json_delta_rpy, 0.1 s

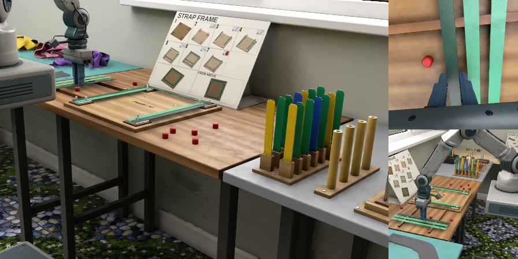R 507 237 22, 0 -1 -100, 7 100 -1, 18. Base. Camera -550 -1202 422, 73 62 -31, 65 -76 3

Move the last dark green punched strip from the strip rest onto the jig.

{"arm": {"position": {"x": -0.8, "y": -1.9, "z": 13.8}, "rotation": {"roll": 0.4, "pitch": 0.3, "yaw": 0.5}, "grip": 0.00}}
